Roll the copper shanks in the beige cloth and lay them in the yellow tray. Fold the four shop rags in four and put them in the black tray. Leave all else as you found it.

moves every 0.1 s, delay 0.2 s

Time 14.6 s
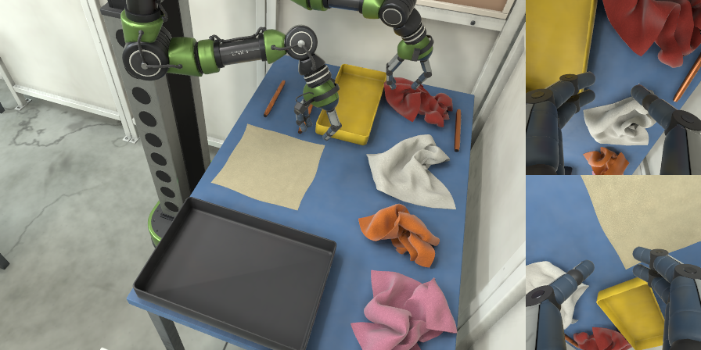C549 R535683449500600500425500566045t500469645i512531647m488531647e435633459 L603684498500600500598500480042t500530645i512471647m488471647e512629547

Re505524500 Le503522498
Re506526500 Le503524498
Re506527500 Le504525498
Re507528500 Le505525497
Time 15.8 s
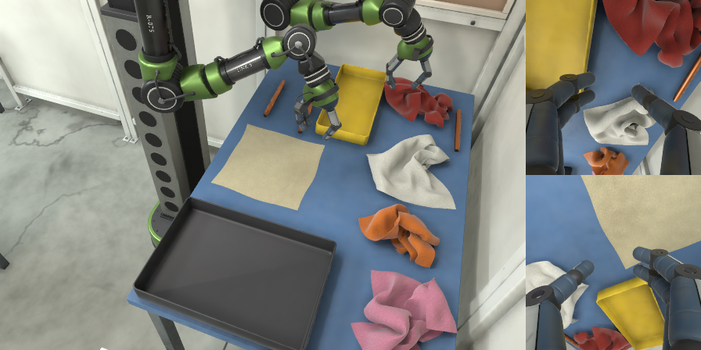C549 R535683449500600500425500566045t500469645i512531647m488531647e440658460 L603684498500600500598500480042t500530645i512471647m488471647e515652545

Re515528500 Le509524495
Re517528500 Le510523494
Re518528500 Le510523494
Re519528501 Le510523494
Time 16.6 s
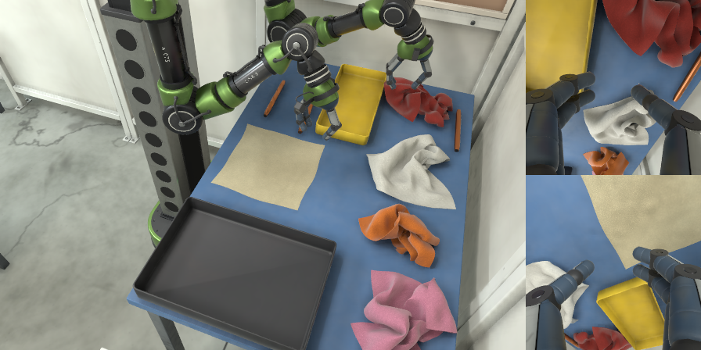C549 R535683449500600500425500566045t500469645i512531647m488531647e450676460 L603683498501600500598500480042t500530645i512471647m488471647e520668542

Re516518500 Le508514495
Re513514500 L499500501e507512496
Re511512500 Le506510497
R499501501
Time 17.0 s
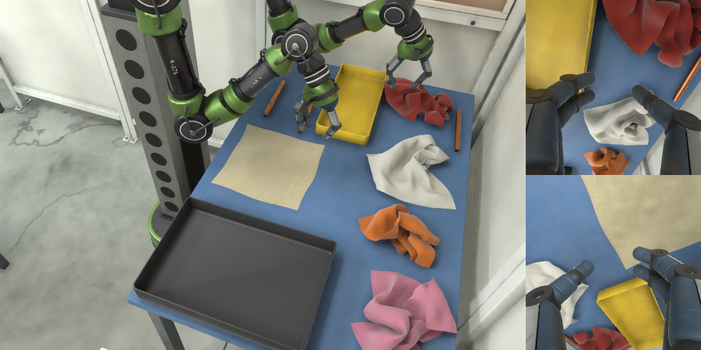C549 R535683449500600500425500566045t500469645i512531647m488531647e456683460 L603683498500600500598500480042t500530645i512471647m488471647e523674540

Re507507500 L499500500e504506498
Le503504498
hold
hold
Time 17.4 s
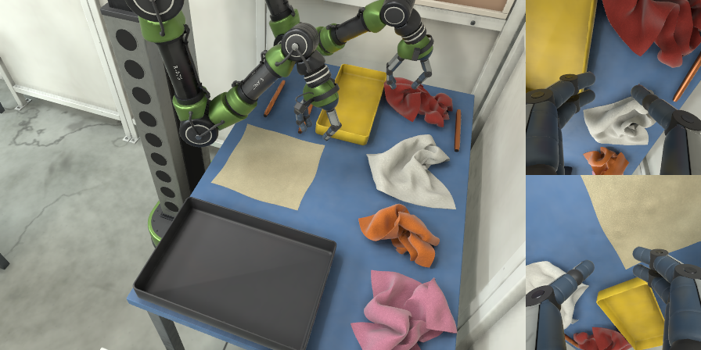C549 R535684449500600500425500566045t500469645i512531647m488531647e458686460 L603683498500600500598500480042t500530645i512471647m488471647e525676539

hold
hold
L506500499t500498500i500502500m500502500
L515501497500501500500t500492498i500506498m500506498
L527501494500502500500t500498500i500502500m500502500
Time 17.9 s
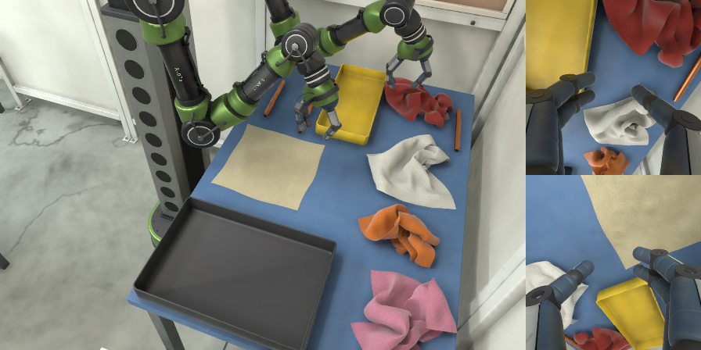C549 R535684449500600500425500566045t500469645i512531647m488531647e459687460 L602684498500600500598500480042t500530645i512471647m488471647e525677539

L537501491500503500500t500492498i500507499m500507499
L542501490t500501501i500499501m500499501
L544501490499503500500i500500501m500500501
L544502490499503499500
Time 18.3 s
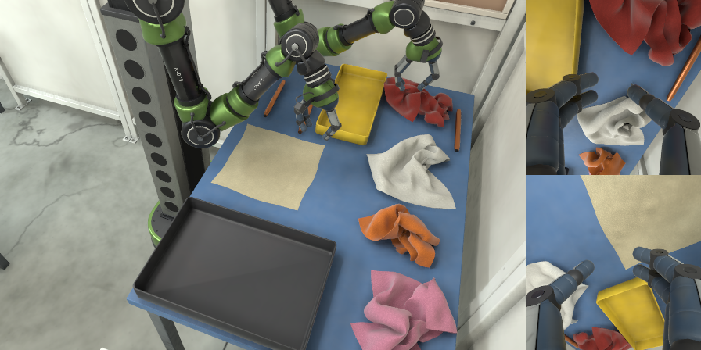C549 R535684449500600500425500566045t500469645i512531647m488531647e459687460 L610684496500600501598500478033t500525645i512475646m488475646e530674537

L544505491499503499500
L543509492500503499500
L542514492
L540518493499502499500
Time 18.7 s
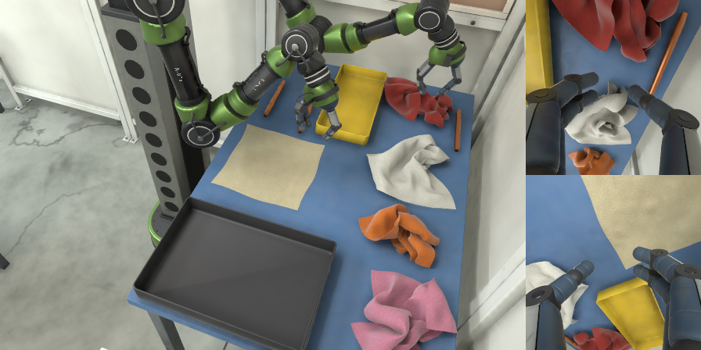C549 R535684449500600500425500566045t500469645i512531647m488531647e459687460 L624685492499600500597501475034t500526645i512475647m488475647e540667534

L538522494499502499500
L538525495499502499500
L536525495
L531522495500502499500
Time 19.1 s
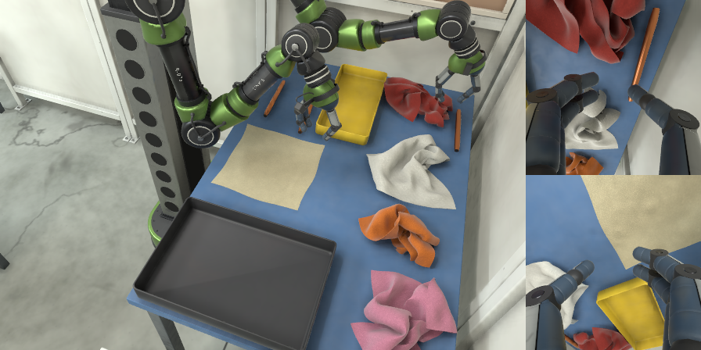C549 R535684449500600500425500566045t500469645i512531647m488531647e459687460 L638691490499600500596501473034t500526645i512475647m488475647e548660532

L524518496
L515511498
R499499500
hold
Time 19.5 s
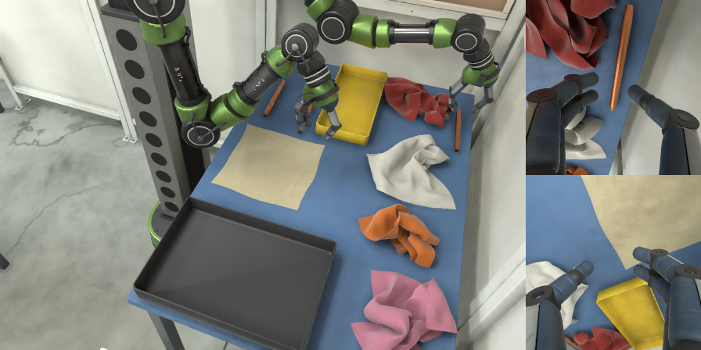C549 R535684449500600500425500566045t500469645i512531647m488531647e459687460 L649698488499600500596501471034t500526645i512475647m488475647e555652530

hold
hold
L499504500
L498509499
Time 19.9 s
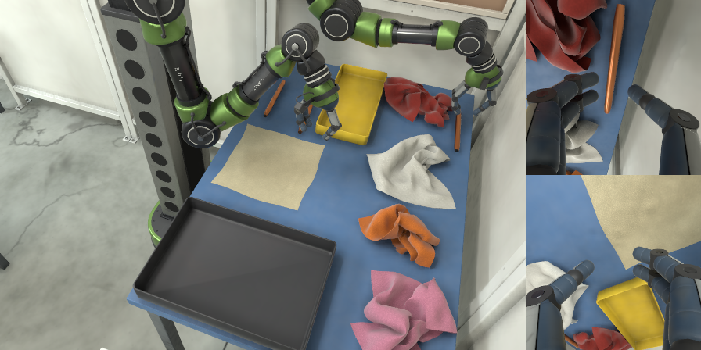C549 R535684449500600500425500566045t500469645i512531647m488531647e459687460 L651700488500600500596500471034t500526645i512475647m488475647e556650530

L497517499
L497523499499501500500
L497527499
L497528499
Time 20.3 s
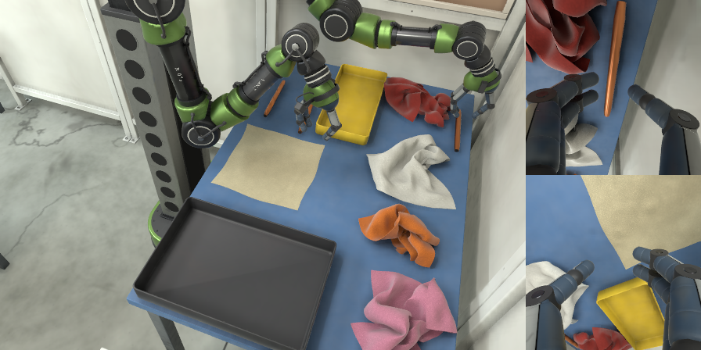C549 R535684449500600500425500566045t500469645i512531647m488531647e459687460 L651703487500600500596500471034t500526645i512475647m488475647e556651530

L497524499500501499500
L498519499
L498511500
L498505500
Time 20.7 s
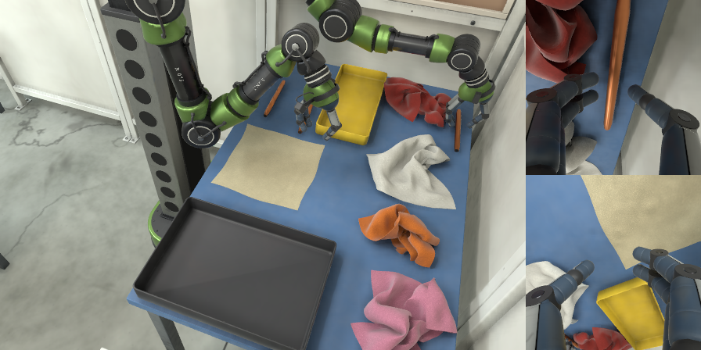C549 R535684449500600500425500566045t500469645i512531647m488531647e459687460 L650712487500600500595500469034t500526645i512475647m488475647e555651530

hold
hold
hold
hold
L499500500
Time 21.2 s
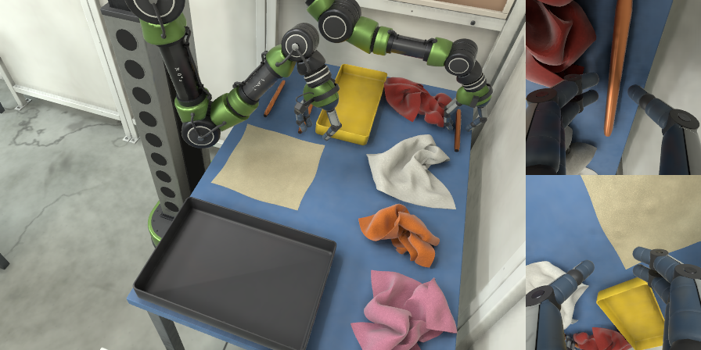C549 R535684449500600500425500566045t500469645i512531647m488531647e459687460 L650714487500600500595499469034t500526645i512475647m488475647e555652530

L499502501
L499503501
L499503501
L499503500
L499504500
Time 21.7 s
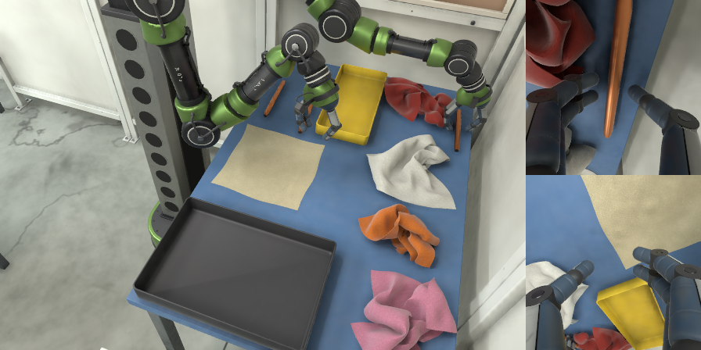C549 R535684449500600500425500566045t500469645i512531647m488531647e459687460 L650715487501600500595499469034t500526645i512475647m488475647e555652530

L499504500
L499504500
L499503501
L498504501
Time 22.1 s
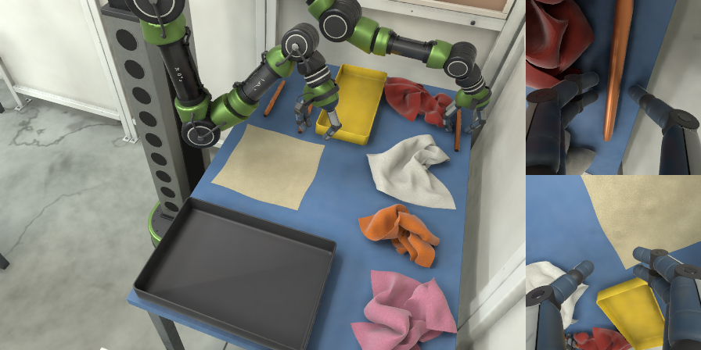C549 R535684449500600500425500566045t500469645i512531647m488531647e459687460 L650717487500600500595499469034t500526645i512475647m488475647e555651530

L498505501i500500499m500500499
L499499500
Lm500499500
Li500499500
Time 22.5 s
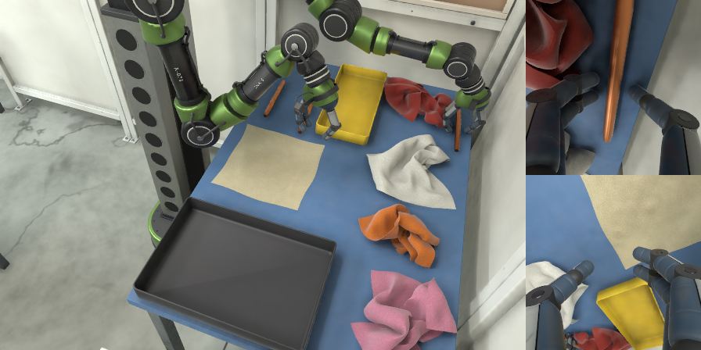C549 R535684449500600500425500566045t500469645i512531647m488531647e459687460 L650717487501600500595499469033t500526645i512475646m488475646e556651530

hold
L498498501t500501500
hold
L498499501t500495500i500504500m500505500
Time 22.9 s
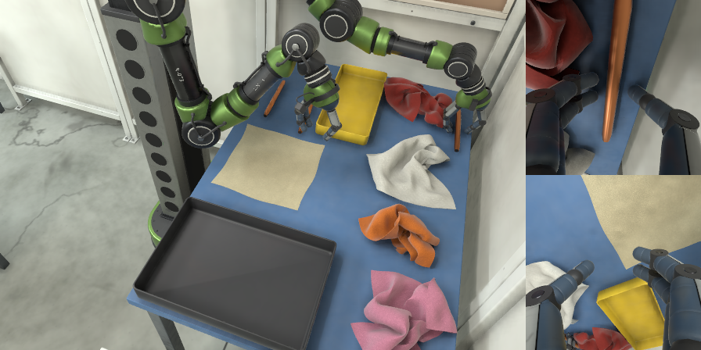C549 R535684449500600500425500566045t500469645i512531647m488531647e459687460 L650717487500600500595499469034t500526645i512475646m488475646e556651530

Lt500495500
Lt500495500m500505500
Lt500495500i500504500m500505500
Lt500495500i500504500m500505500
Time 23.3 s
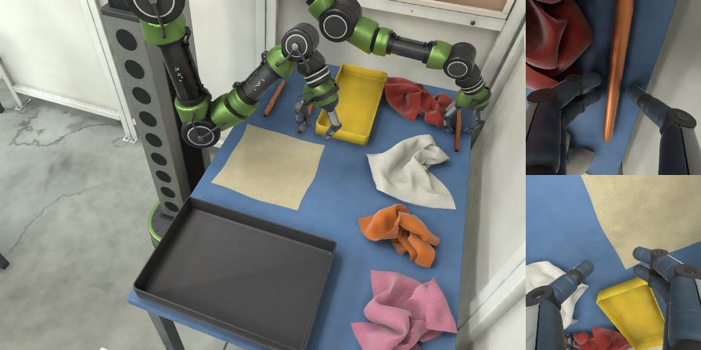C549 R535684449500600500425500566045t500469645i512531647m488531647e459687460 L650717487501600500595499469027t500522645i512478646m488478646e555651530

Lt500495500i500504500m500505500
Lt500495500i500504500m500505500
Lt500495500i500504500m500505500
Lt500499500i500504500m500505500
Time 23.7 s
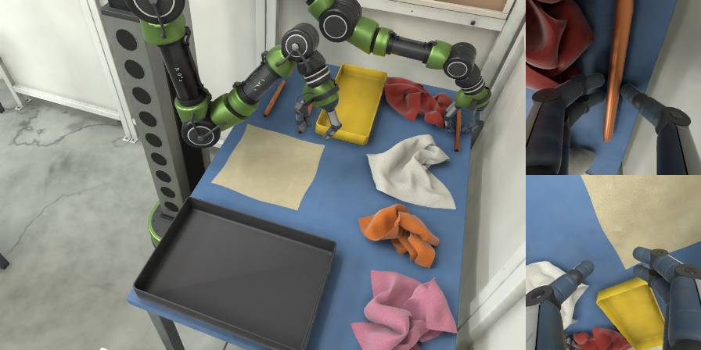C549 R535684449500600500425500566045t500469645i512531647m488531647e459687460 L650717487501600500595499469017t500517645i512482646m488484647e555651530

Lt500501500i500504501m500500499
Li500504500m500500499
Li500505500
Lt500491497i500505498m500507498
Lt500483492i500510495m500513495
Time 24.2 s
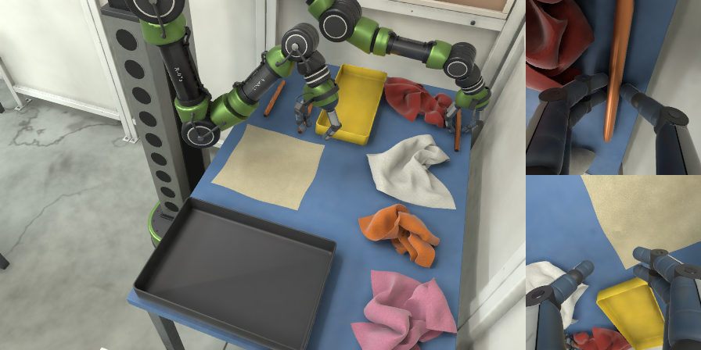C549 R535684449500600500425500566045t500469645i512531647m488531647e459687460 L650717487500600500595499469014t500516646i512486647m488485647e555651530

Lt500477488i500516492m500518493
Lt500478489
Lt500480491
hold
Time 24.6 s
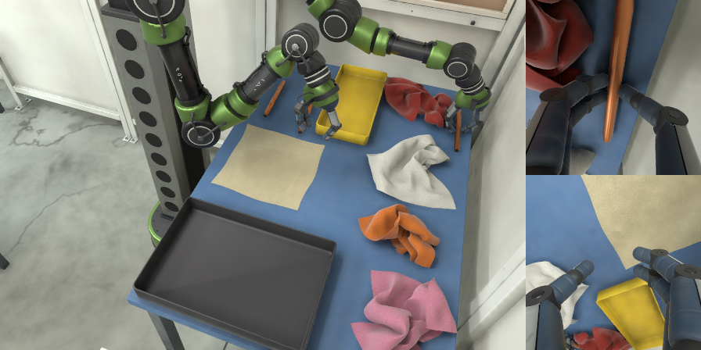C549 R535684449500600500425500566045t500469645i512531647m488531647e459687460 L650717487500600500595499469010t500514644i512487646m488487646e555651530

hold
hold
hold
hold
L499496501
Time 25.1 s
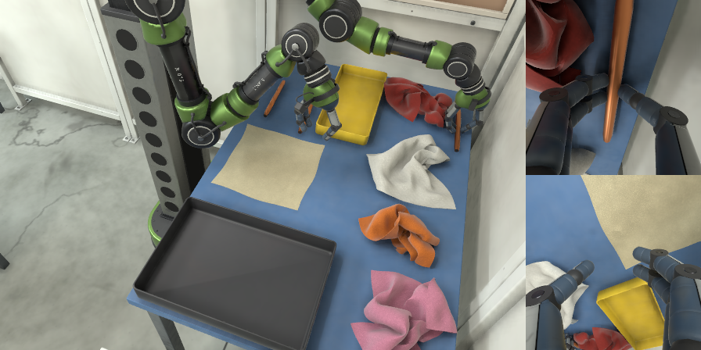C549 R535684449500600500425500566045t500469645i512531647m488531647e459687460 L650717487500600500595499469009t500513644i512487646m488487646e555651530

L499492501
L499488500
L499483500
L498481500
L498480500
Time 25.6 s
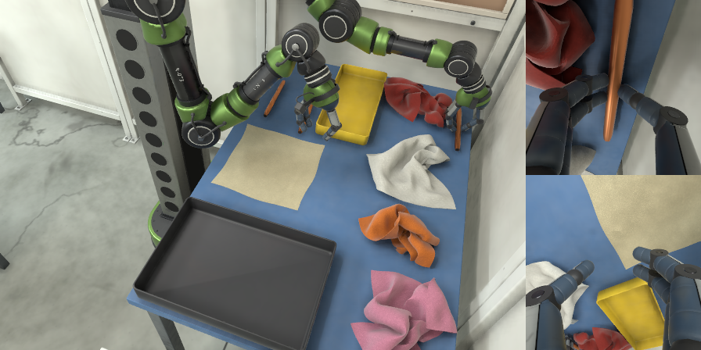C549 R535684449500600500425500566045t500469645i512531647m488531647e459687460 L650715487500600500595499469009t500513645i512487646m488487646e555651530

L499480500
L499481500
L499483501
L499486501
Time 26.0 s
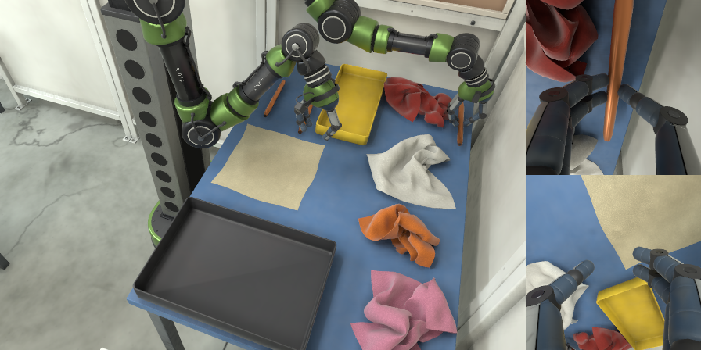C549 R535684449500600500425500566045t500469645i512531647m488531647e459687460 L650710487501600500595499469009t500513645i512487646m488487646e555652530

hold
Lt500481491i500517492m500518492
L499497500
hold
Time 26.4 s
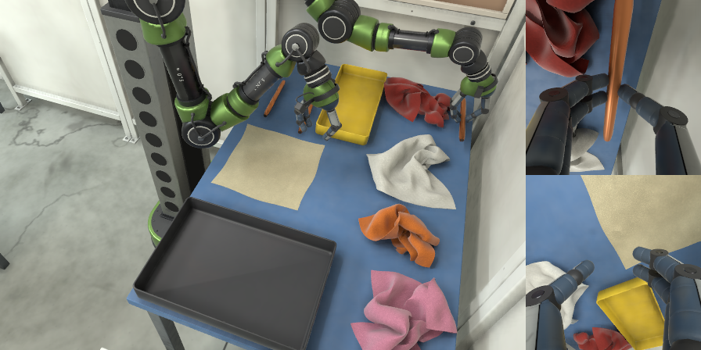C549 R535684449500600500425500566045t500469645i512531647m488531647e459687460 L650706487501600500595499469009t500513645i512487646m488487646e555652530

hold
R496500508500499500500t500505500i500495500m500495500
R493501517500498500500
R488503530500496500500t500502499i500498499m500498499
R485504540500495500500t500508498i500493498m500493498
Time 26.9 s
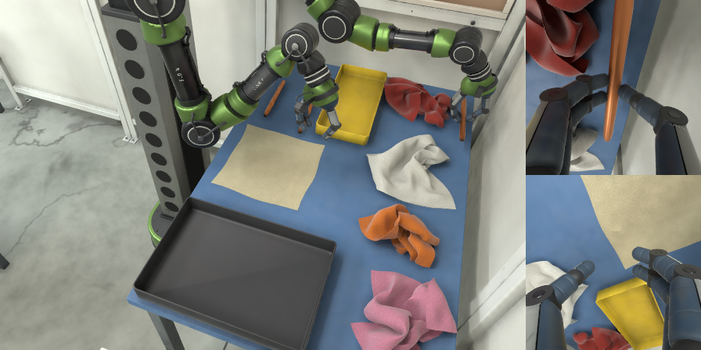C549 R535684450500600500425500566041t500471645i512528647m488528647e459687460 L650706487500600500595499469009t500514645i512487646m488487646e555652530

R483505546500495500500t500503499i500497499m500497499
R482506549500494500500t500506499i500494499m500494499
R482506549500494500500t500497501i500502501m500502501
R481506549501494500500
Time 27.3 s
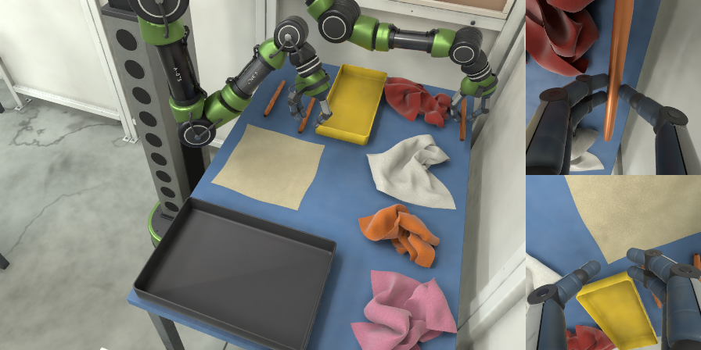C549 R530685463500600499422500562030t500476644i512523646m488523646e455688461 L650706487500600500595499469009t500514645i512487646m488487646e555652530

R481506549501494500500
R481505549501494500500
R481506550501494500500
R481506550501494500500
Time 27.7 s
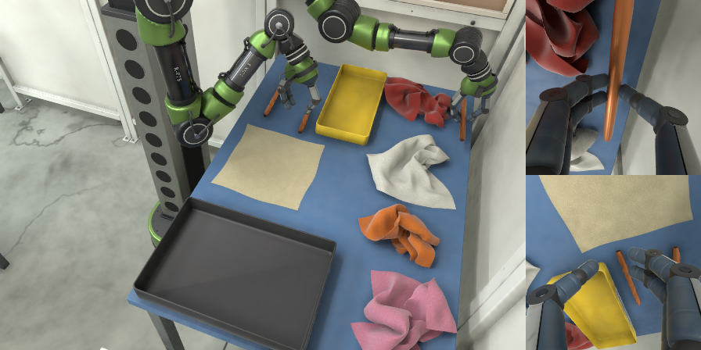C549 R525687479500600499417501557034t500474645i512525647m488525647e451688461 L650706487500600500595499469009t500514645i512487646m488487646e555652530

R482506550501494500500
R482506549501494500500
R482505549501494500500
R482506549501494501500
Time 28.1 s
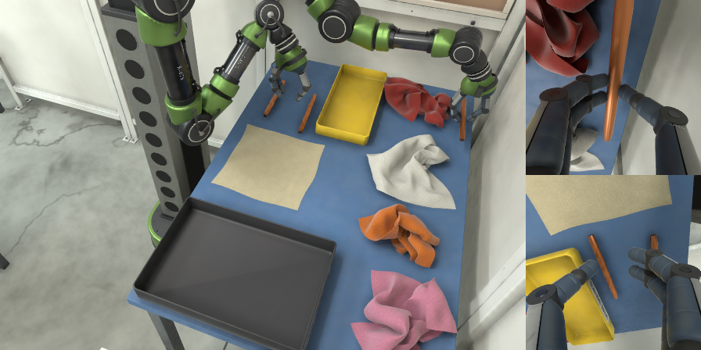C549 R519689495501600499414501551034t500474645i512525647m488525647e451688463 L650706487500600500595499469009t500514645i512487646m488487646e555652530

R483508548500494501500
R484512547500494501500
R486517546501493500500
R489521543501493500500
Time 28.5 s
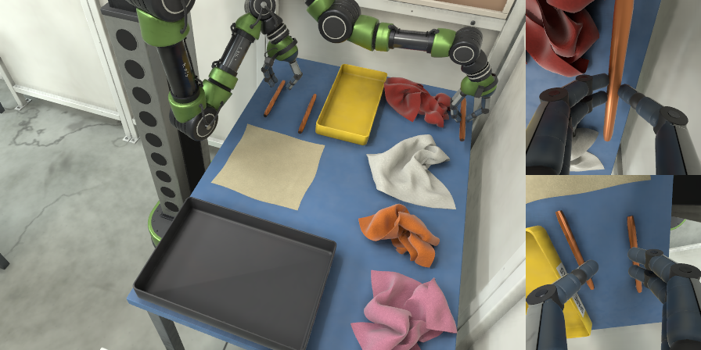C549 R514692511500600499411500545034t500474645i512525647m488525647e453688466 L650706487500600500595499469009t500514645i512487646m488487646e555652530

R492522536501493500500
R495519527501495500500 Lt500482492m500519491
R497513516
hold
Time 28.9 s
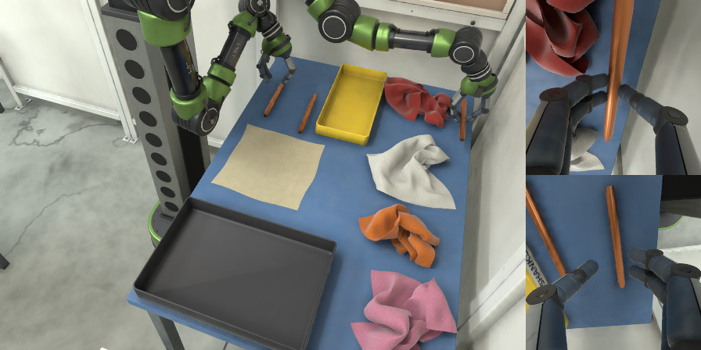C549 R511698525500600499407500538034t500474645i512525647m488525647e454687470 L650706487500600500595499469009t500514645i512487646m488487646e555652530

hold
hold
hold
hold
hold
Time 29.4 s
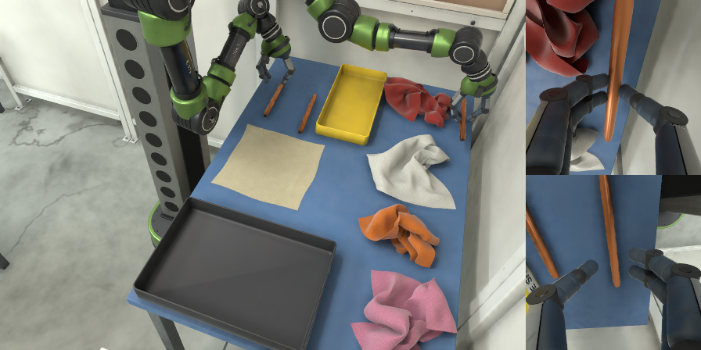C549 R511701528500600500407500536034t500474645i512525647m488525647e454687471 L650706487500600500595499469009t500514645i512487646m488487646e555652530

hold
R498499499
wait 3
R499504499500499500500
R499510499
R499518499
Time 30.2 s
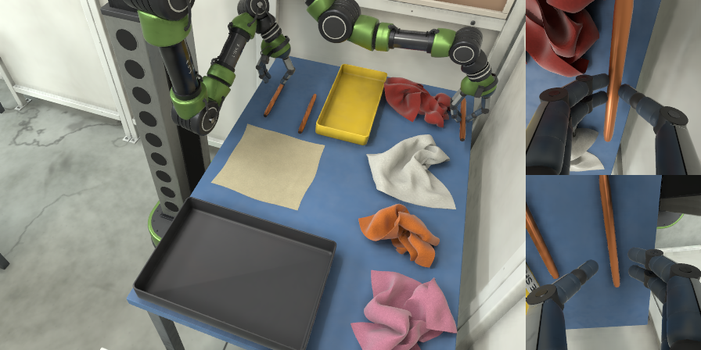C549 R510701528500600500407500536034t500474645i512525647m488525647e454687470 L650706487500600500595499469009t500514645i512487646m488487646e555652530

R499524499500499500500
R499528498
R499528498500498500500
R498525498
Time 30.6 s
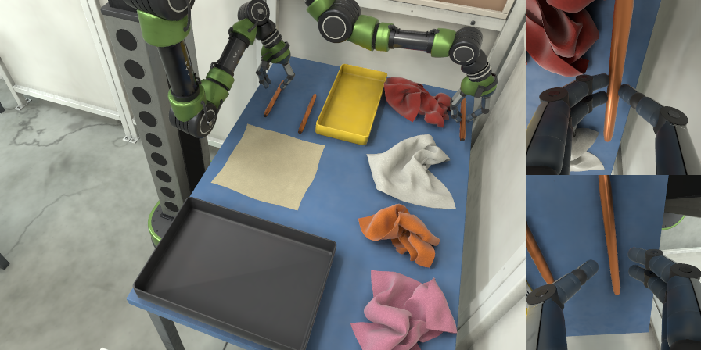C549 R511707527500600500406500535034t500474645i512525647m488525647e453688468 L650706487500600500595499469009t500514645i512487646m488487646e555652530

R498519499
R498512499
hold
hold
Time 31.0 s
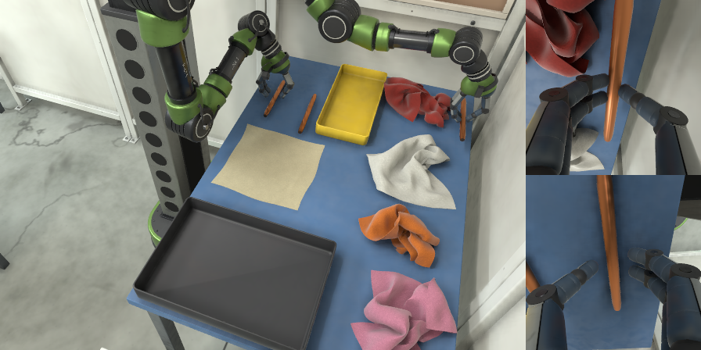C549 R510715527500600500406500534034t500474645i512525647m488525647e450688465 L650706487500600500595499469009t500514645i512487646m488487646e555652530

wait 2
R499500500
R499501500
R499502500
R499503500
R499503500
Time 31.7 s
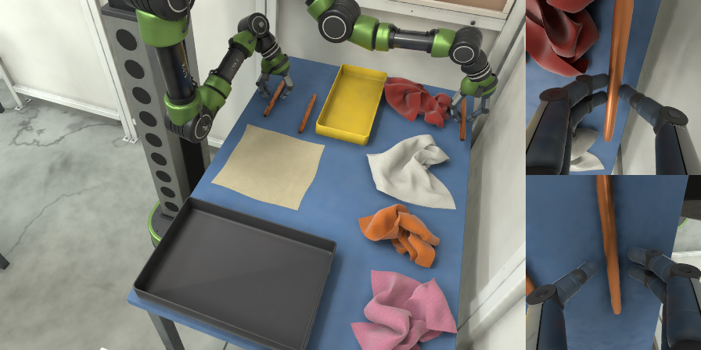C549 R510716527500600500406500534034t500474645i512525647m488525647e450688464 L650706487500600500595499469009t500514645i512487646m488487646e555652530

R499503500
R499503500
R499503500
R499504500
